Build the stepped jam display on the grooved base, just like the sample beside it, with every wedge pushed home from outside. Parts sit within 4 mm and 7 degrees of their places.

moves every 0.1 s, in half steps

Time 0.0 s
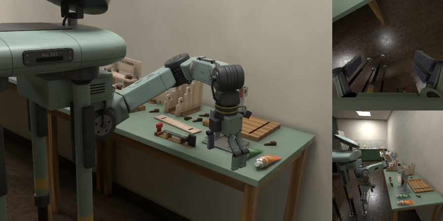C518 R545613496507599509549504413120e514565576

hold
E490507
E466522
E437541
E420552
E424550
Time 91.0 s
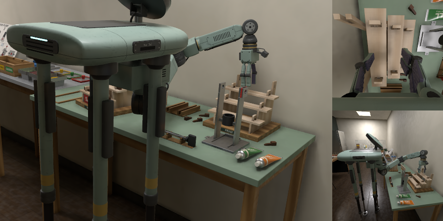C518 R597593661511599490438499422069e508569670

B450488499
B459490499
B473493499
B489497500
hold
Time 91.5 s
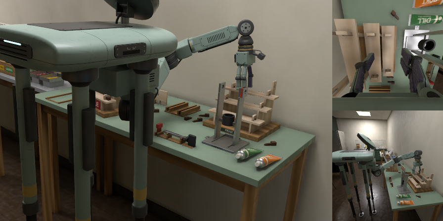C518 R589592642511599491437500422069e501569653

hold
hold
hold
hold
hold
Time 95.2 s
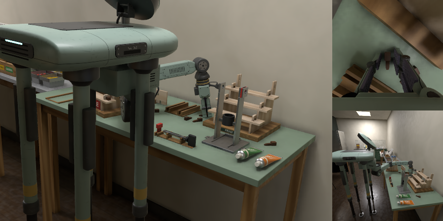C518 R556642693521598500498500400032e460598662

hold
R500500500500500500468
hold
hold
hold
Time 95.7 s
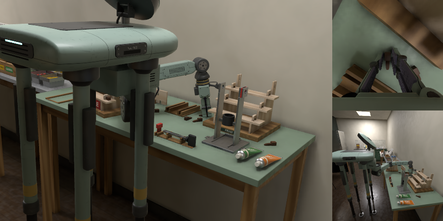C518 R556642693521598500498500400018e460598662

hold
hold
hold
hold
R500490500
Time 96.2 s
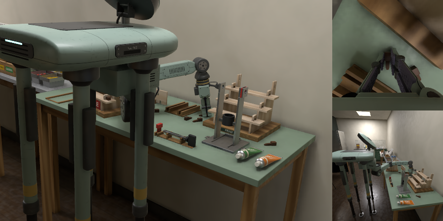C518 R556642693521598500497500400015e460598662

R500474500
R500462500
R500458500
R500468500
R500484500
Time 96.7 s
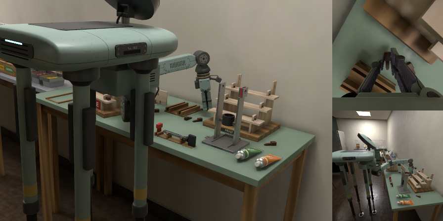C518 R557633693521598500497500400015e461594661

hold
hold
hold
R499466499503502500500
R497430494504504499500
R495406483511506498500
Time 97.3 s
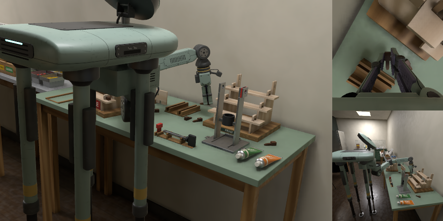C518 R556623692522598502496503400015e461590661

R494404470516510496500
R498416450523514495500
R504430431526518495500
R519454414523520495500
R534474409517520495500e506486497
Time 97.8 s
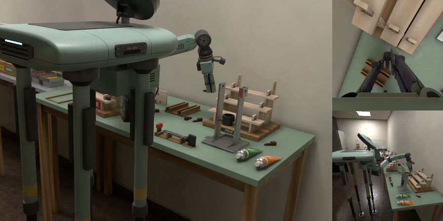C518 R558605675527594518482524405015e456578658

R548490407512520495500
R556498410507520496500
R565504414501520499500
R569508418497520500500
R574510421494520500500
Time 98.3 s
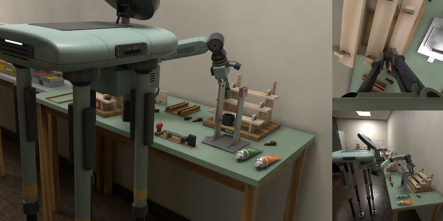C518 R574606652532593516466528410015e468576659

R575512425493518501500
R577514430490518504500
R582514433488518505500
R586518434487518507500
R585520439487516509500
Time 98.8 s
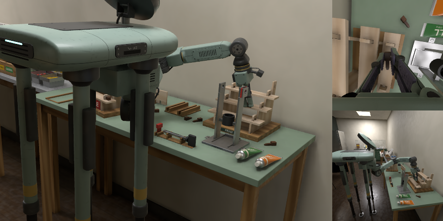C518 R595610634529596502450516415015e492575658

R583526443485518511500e607520478
R579534450485518514500e603528473
R560548464485516514500
R536552483490512512500
R514536495494508505500
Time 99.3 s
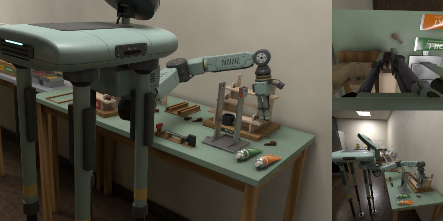C518 R611620625516598487438500422015e515582652

R504514499
R500500500500500500500
hold
hold
hold
hold
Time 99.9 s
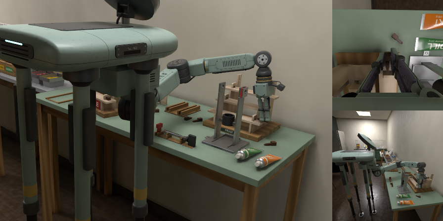C518 R611621625516598487437499422015e516583652

R494504503
R490508507499498499500
R488508508
R488504508
R488502508
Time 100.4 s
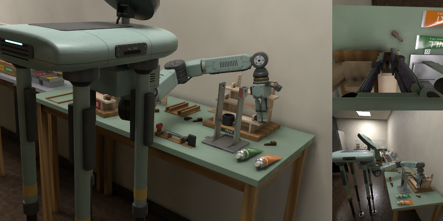C518 R609622626517598486438499421015e513584653

R488502508500500500510
hold
hold
hold
R499498501501500501500
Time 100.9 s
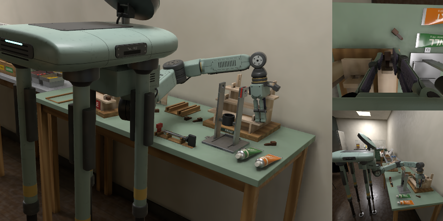C518 R607623627517598486438499421026e511585654

R497482500503500503500
R496468498507500507500
R492470497511500512500
R487486495513502518500
R485494495515500519500
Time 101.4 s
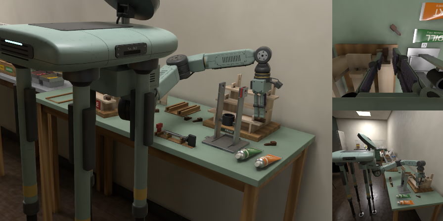C518 R605617626507600494438500422025e515578651

R487496495515508516509
R492498497509544510500
R499500499504584504517
R500502500501602501500
R500500500501608499513e500496500
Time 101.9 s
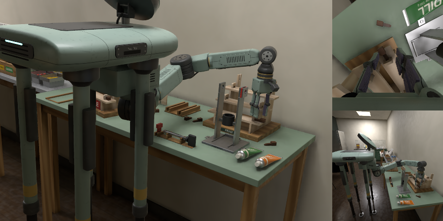C518 R604617626500600500405500470045e519577648

R500498500500608500500
R499498501500608500515e500500500
R500502500500608500500
R500500500500600500500e500500500
R500500500500564500500
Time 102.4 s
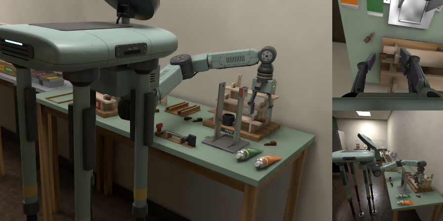C518 R604617626500600500419500559062e519577648

R500500500500524500500
hold
hold
R503508506
R505518512
R507522513
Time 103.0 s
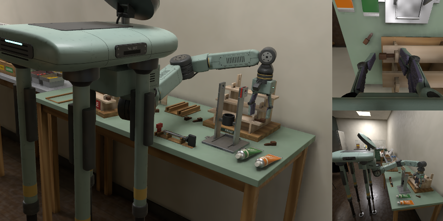C518 R604618627500600500422500562062e519578649

R507520513501500501488
R502512509
R498506507500502500478
R494500505
R491500508500500500468
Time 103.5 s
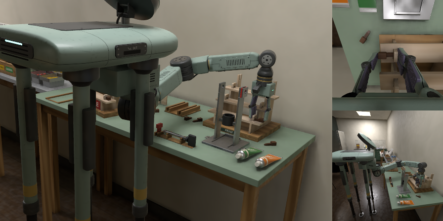C518 R605621629500600500422500563050e519579649

R491500508
R493502507
R496502504
hold
hold
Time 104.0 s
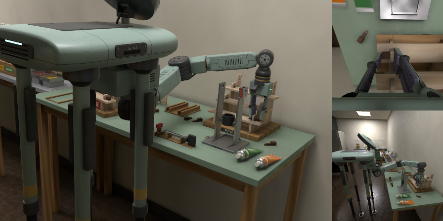C518 R603621631500600500422499562031e517579650

R500500500500500500508
hold
hold
R500500500
R500498500
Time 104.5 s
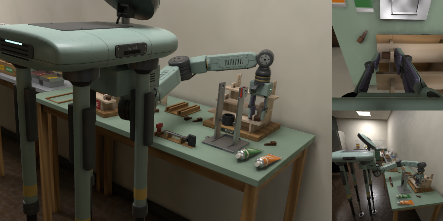C518 R603621631499600500422499562039e517579650

R500480500
R499460499
R496448493
R493452487
R496470490
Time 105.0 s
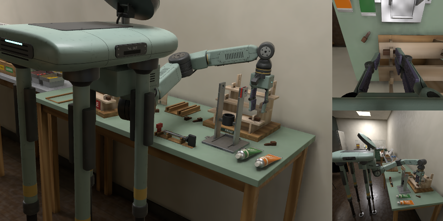C518 R602612629500600500422500562039e517575648

hold
R500500500
hold
hold
R501470499502490496500
R502444496503478492500
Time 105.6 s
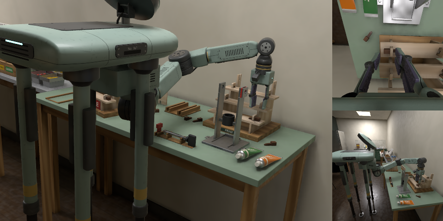C518 R602606629501600501419501558039e517573648

R499440493503472489500
R499456490502468487500
R500470489502466487500
R500478489502466487500
R499484487501466486500
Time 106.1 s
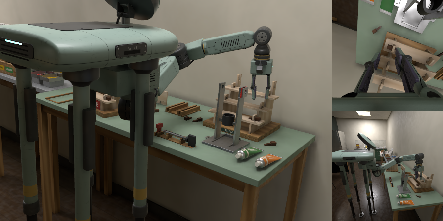C518 R602597626512599505406510532039e513566647

R499490487499466487497
R499494484499466487500
R499498484498466489500
R499500484495466488500
R499502487495466488500
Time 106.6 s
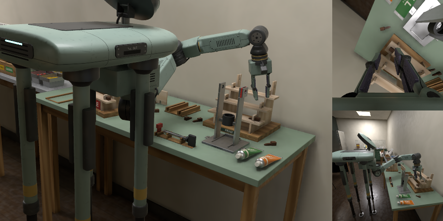C518 R602596622521597508402521501036e509563648

R498504489495470491500e494506505
R498504489495476494500e505520509
R499502493497486497500e507520507
hold
R500500500500498500500
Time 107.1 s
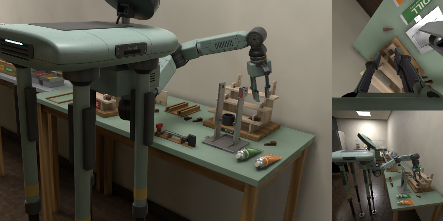C518 R601596620523597509404525486036e509566649

hold
hold
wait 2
B504498500
B515491500
B529483501
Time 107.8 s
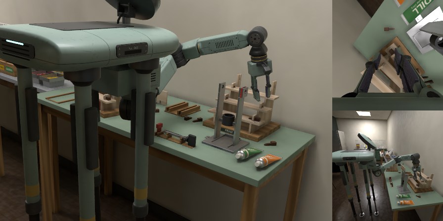C518 R603596621524597509404525486036e511566650

B538477501
B540476501
B531482500
B517490500
hold
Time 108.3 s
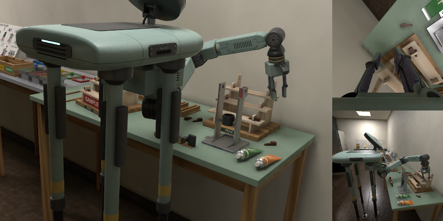C518 R622597628523597509404524485036e529566657

hold
hold
hold
hold
hold
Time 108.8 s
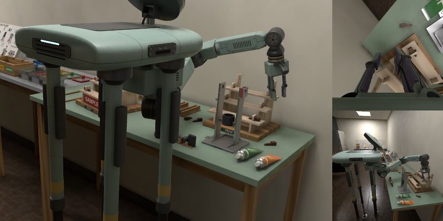C518 R621596628523597509404524485036e528566656

R500502494497488497500
R499506490495474494500
R498510486492466494500
R498510483490464492500
R499512482489462494500
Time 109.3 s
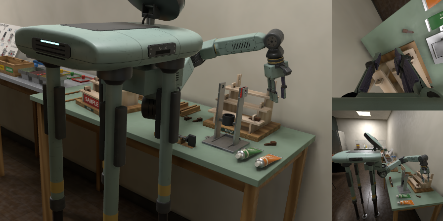C518 R621598626525596510410527467036e527565657

R498512483489462494500
R498512483489462497500
R498514483489464497500e508514503
R497516481487464498500e515530508
R498518483487462498497e515524505
